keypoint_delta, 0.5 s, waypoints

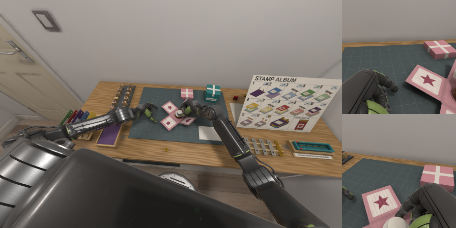R 55 558 403, -65 76 -1, -1 0 100, 13, tips 15 27 124, 15 66 125, 6 44 65, -9 41 58, -21 40 53. L -91 579 403, 64 77 1, 2 0 -100, 58, tips 15 3 125, 15 -96 125, 7 -43 74, -10 -40 66, -21 -39 60. Base. Head 19 55. Camera 615, 0 82 57, 100 0 0

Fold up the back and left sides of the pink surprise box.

R508501501490492512490492485t501513497i502488497m500501497r499501499l500500499 L500500500500500496499500505t500499500i500499501m500500499r500500500l500500500 B500500500
